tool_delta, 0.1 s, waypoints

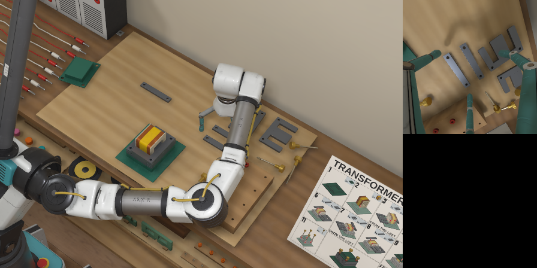R 174 1480 1112, 9 99 14, 99 -8 -9, 147, tips 0 -80 200, 69 40 199, -69 40 199. Base. Camera 2343, 5 80 59, 100 -6 0

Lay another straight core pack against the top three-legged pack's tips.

R500501504499501500501t500500500i500501500m500500500 B500500500
